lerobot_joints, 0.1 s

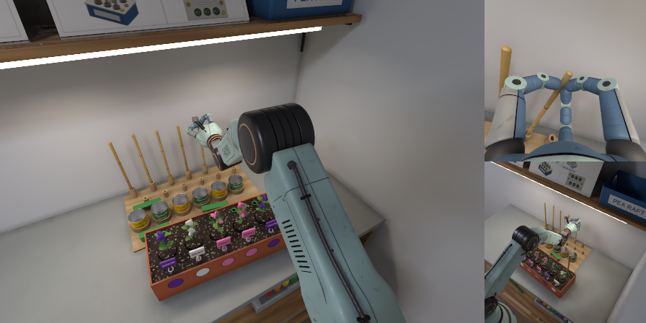R joints 6 47 86 -8 -45 96, 816 -60 1119, 100 -1 -5, -1 -100 0, 5, tips 0 -16 133, 7 5 133, -6 5 133. Torso joints 310. Base. Camera 45 170 1574, 68 -37 -63, -48 -88 0
{"j1.pos": 5.8, "j2.pos": 46.7, "j3.pos": 85.5, "j4.pos": -7.8, "j5.pos": -44.9, "j6.pos": 95.9, "grip.pos": 4, "thumb_x.pos": 0.0, "thumb_y.pos": -15.5, "thumb_z.pos": 132.9, "index_x.pos": 6.8, "index_y.pos": 4.7, "index_z.pos": 133.3, "middle_x.pos": -6.5, "middle_y.pos": 5.1, "middle_z.pos": 133.4, "t1.pos": 310.4, "forward.pos": 0.0, "left.pos": 0.0, "turn_left.pos": 0.0}

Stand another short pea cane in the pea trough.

{"j1.pos": 6.1, "j2.pos": 44.4, "j3.pos": 85.7, "j4.pos": -8.5, "j5.pos": -42.8, "j6.pos": 96.6, "grip.pos": 0, "thumb_x.pos": 0.0, "thumb_y.pos": -8.4, "thumb_z.pos": 129.0, "index_x.pos": -0.1, "index_y.pos": -0.7, "index_z.pos": 127.3, "middle_x.pos": 1.4, "middle_y.pos": -0.5, "middle_z.pos": 126.6, "t1.pos": 310.5, "forward.pos": 0.0, "left.pos": 0.0, "turn_left.pos": 0.0}
